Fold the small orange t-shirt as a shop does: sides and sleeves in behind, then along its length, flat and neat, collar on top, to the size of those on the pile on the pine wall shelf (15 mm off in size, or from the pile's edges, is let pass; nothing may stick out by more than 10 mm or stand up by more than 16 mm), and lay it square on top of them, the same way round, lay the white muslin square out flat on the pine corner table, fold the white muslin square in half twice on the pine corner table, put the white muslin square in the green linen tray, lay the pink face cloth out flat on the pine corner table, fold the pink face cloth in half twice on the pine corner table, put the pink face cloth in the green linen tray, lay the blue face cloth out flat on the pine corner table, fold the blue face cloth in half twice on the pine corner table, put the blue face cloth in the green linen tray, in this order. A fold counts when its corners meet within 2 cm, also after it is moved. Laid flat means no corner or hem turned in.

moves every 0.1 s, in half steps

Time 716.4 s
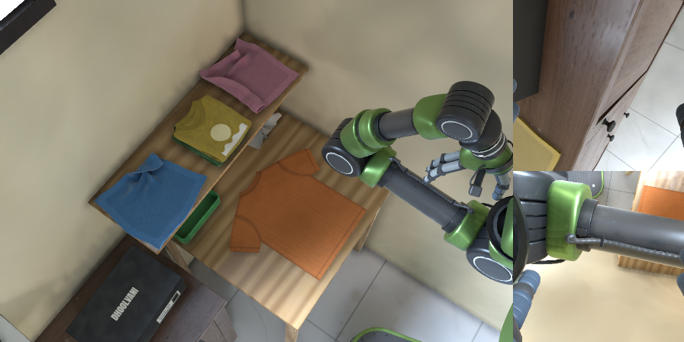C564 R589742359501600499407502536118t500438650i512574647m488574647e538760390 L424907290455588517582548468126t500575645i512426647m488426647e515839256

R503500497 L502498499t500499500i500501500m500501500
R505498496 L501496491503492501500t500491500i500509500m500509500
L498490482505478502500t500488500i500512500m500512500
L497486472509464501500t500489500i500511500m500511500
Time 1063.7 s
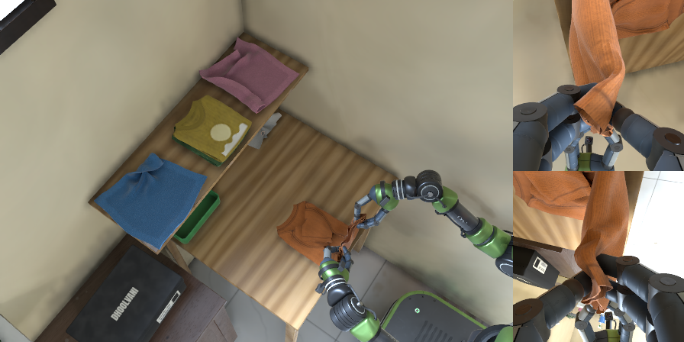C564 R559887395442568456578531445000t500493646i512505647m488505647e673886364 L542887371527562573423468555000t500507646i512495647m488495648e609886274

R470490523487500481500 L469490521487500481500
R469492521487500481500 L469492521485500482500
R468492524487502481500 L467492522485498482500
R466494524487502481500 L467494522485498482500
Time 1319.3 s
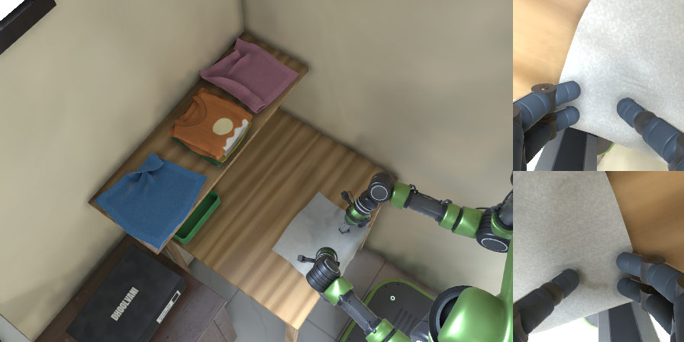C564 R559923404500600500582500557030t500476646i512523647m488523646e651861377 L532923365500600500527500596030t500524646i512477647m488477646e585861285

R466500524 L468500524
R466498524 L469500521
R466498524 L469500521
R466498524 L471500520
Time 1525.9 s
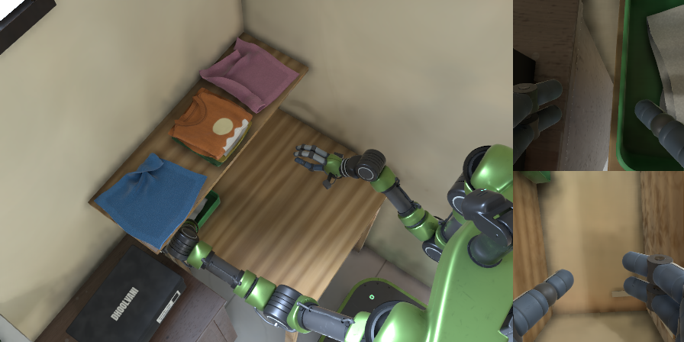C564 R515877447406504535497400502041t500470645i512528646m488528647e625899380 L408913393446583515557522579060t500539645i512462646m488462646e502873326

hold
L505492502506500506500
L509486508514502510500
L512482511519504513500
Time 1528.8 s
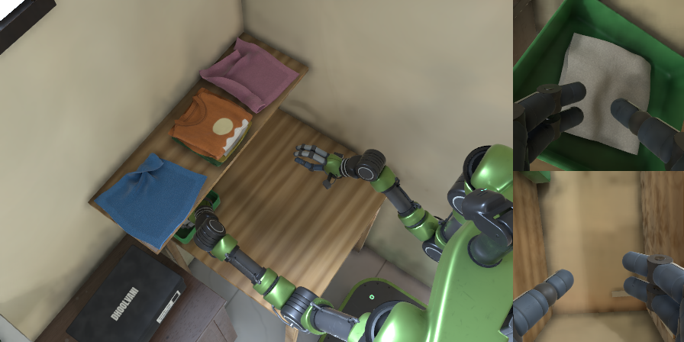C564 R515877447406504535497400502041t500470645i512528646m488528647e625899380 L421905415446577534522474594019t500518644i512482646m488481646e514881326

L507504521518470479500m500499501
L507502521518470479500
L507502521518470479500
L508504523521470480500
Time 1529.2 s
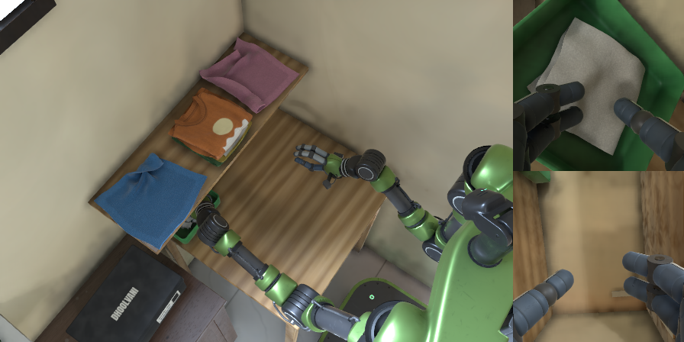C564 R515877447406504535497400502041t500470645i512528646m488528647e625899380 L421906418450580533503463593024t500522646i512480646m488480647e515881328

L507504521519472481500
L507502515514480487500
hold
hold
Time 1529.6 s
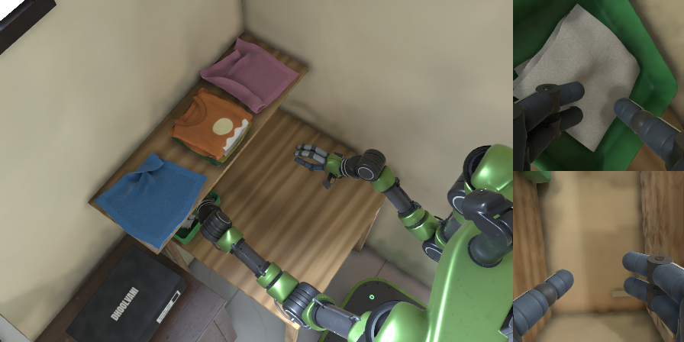C564 R515877447406504535497400502041t500470645i512528646m488528647e625899380 L422907421452581534490456589024t500522646i512480646m488480647e515881329

hold
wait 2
R502500499
R502506499e499508503 Le497504503
R502516499e499518503 Le495512504
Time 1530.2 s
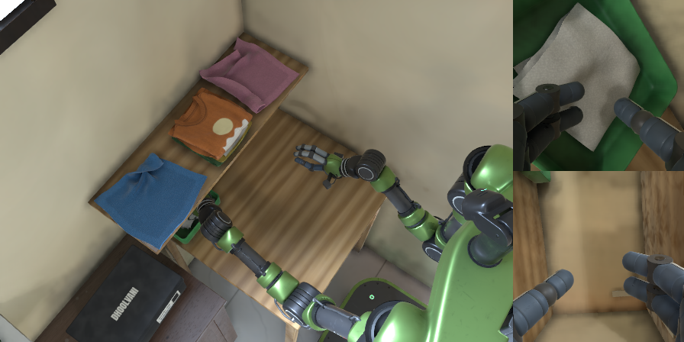C564 R515878447406504535497400502041t500470645i512528646m488528647e625899380 L422907421452581534490456589024t500522646i512480646m488480647e516881329

R501526497e497530503 L500496500e494522506
R501536497e497538503 Le492532507
R501542497e497546503 Le492538507
R502548499e497550503 Le492542507
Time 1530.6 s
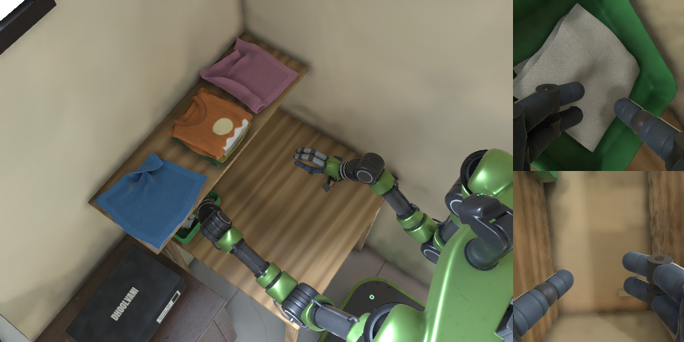C564 R515884447406504535497400502041t500470645i512528646m488528647e625904380 L422907421452581534490456589024t500522646i512480646m488480647e515886330

R502550499e497552503 Le490542508
R502548499e497552503 L501498497e491540510
R501544497e497548503 Le490538508
R501538497e497542503 Le492532507
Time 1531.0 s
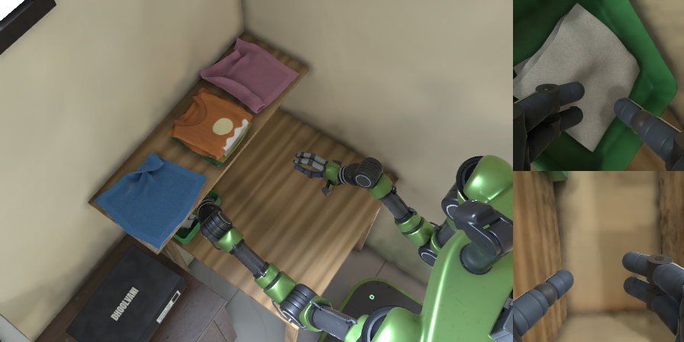C564 R515892447406504535497400502041t500470645i512528646m488528647e625912380 L422907421452581534490456589024t500522646i512480646m488480647e514892331

R501530497e499532503
R502520499e498522501
hold
hold
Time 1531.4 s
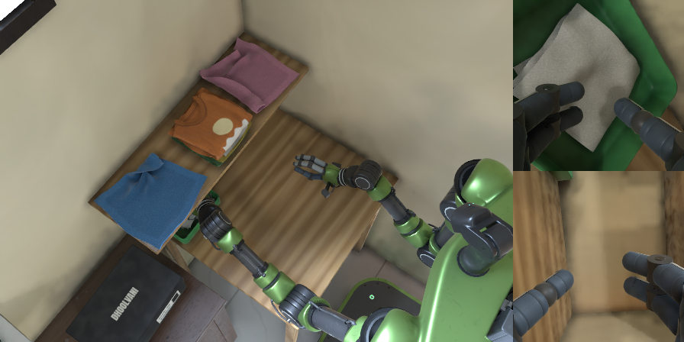C564 R515895447406504535497400502041t500470645i512528646m488528647e625917380 L422907421452581534490456589024t500522646i512480646m488480647e513896332

hold
R499500498
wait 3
L503506501497494492500
L501512504494490483500
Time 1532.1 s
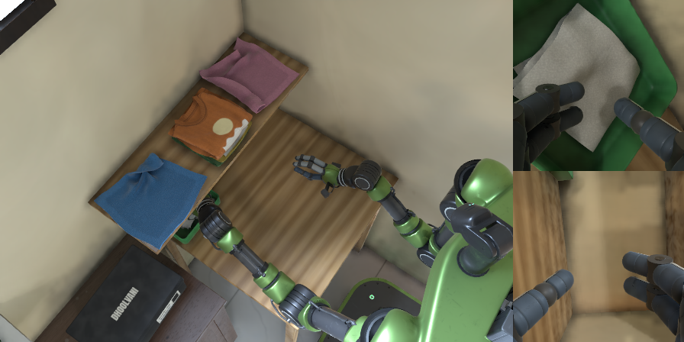C564 R515895447406504535497400502041t500470645i512528646m488528647e625917380 L422907421452581534489456589024t500522646i512480646m488480647e513896332

L500516506492488477500
L499518504492486475500
L499520504492486475500
L499520504492486475500
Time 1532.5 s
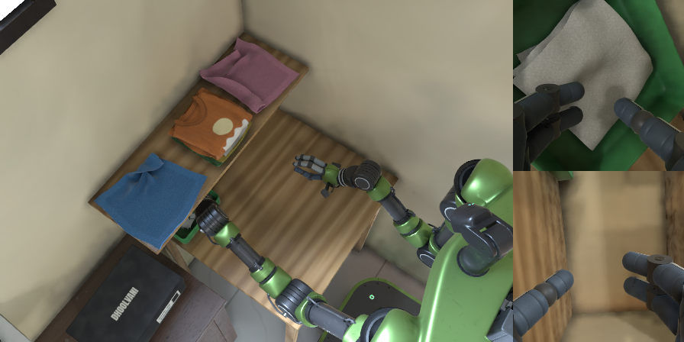C564 R515895447406504535497400502041t500470645i512528646m488528647e625917380 L422910421460587528479461590024t500522646i512480646m488480647e510892335

L500520506491486473500
L499518504489486474500
L499518504487490475500
L501516502487492475500
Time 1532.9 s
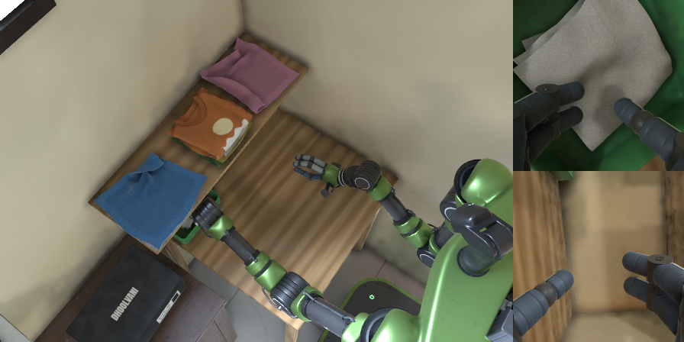C564 R515895447406504535497400502041t500470645i512528646m488528647e625917380 L422914422472594520467471590024t500522646i512480646m488480647e506886339

L501514502486494477500
L500514500486494477500
L500514500483496476500
L498514501483496476500
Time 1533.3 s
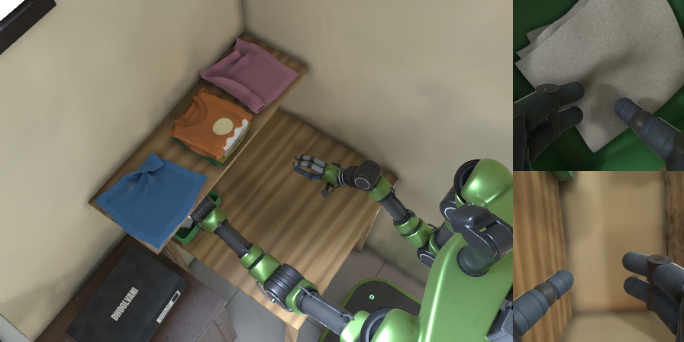C564 R515895447406504535497400502041t500470645i512528646m488528647e625917380 L422917423484598511461483590024t500522646i512480646m488480647e502879343

L498514501483498476500
L500514500486498477500
L501508497490498484500
L501504497
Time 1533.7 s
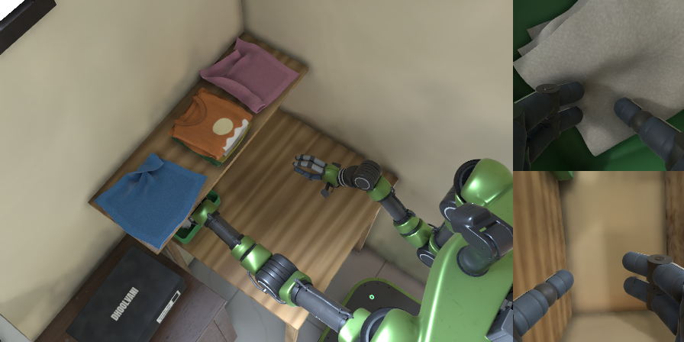C564 R515895447406504535497400502041t500470645i512528646m488528647e625917380 L422919423496600503458495591024t500522646i512480646m488480647e496869347

hold
hold
hold
hold
L498502505497500497500
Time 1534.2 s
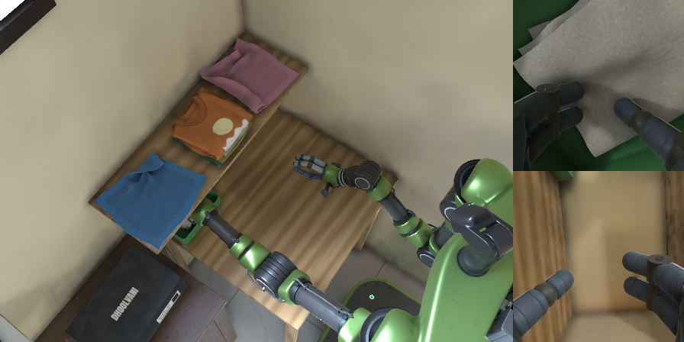C564 R515895447406504535497400502041t500470645i512528646m488528647e625917380 L422919423497600502458497591024t500522646i512480646m488480647e496867348

L497504510496500493500
L497504510
L500506506
L501508502
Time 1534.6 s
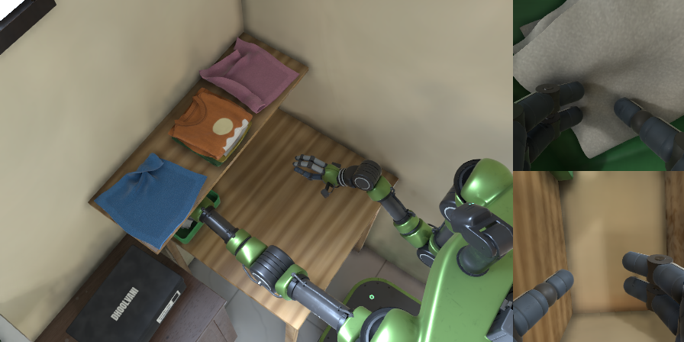C564 R515895447406504535497400502041t500470645i512528646m488528647e625917380 L421921424500600500458500591024t500522646i512480646m488480647e493860350

L502508499
L502508499
L501508497
hold
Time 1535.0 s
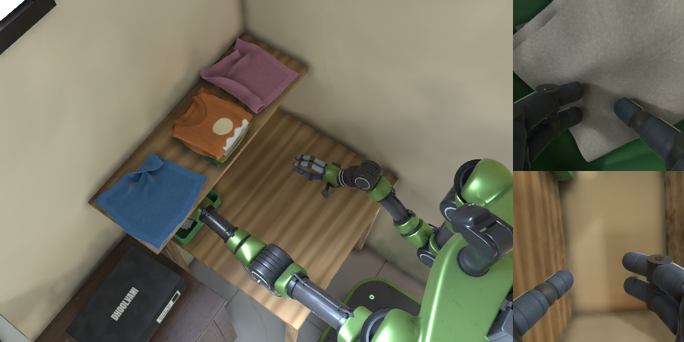C564 R515895447406504535497400502041t500470645i512528646m488528647e625917380 L421922425500600500458500591025t500522646i512480646m488480646e493859351

hold
L503506497
hold
Lm500499501
hold
Lt500495500i500503501m500503501
Li500504500m500504500
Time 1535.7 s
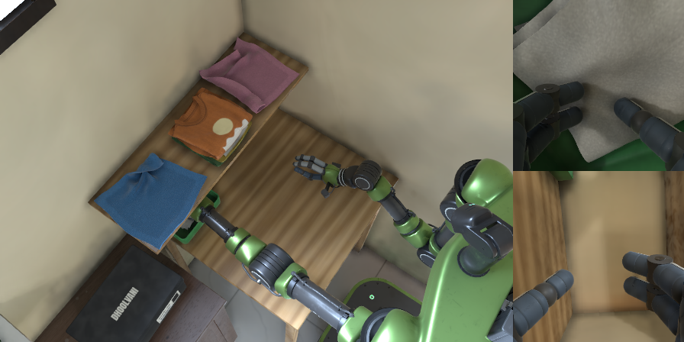C564 R515895447406504535497400502041t500470645i512528646m488528647e625917380 L421922425500600500458500591024t500521646i512480647m488480646e493858351

L504506494t500494500i500505500m500505500
L506506492t500494500i500506500m500505500
L505506490t500494500m500504500
L505506490t500494500i500505500m500504501
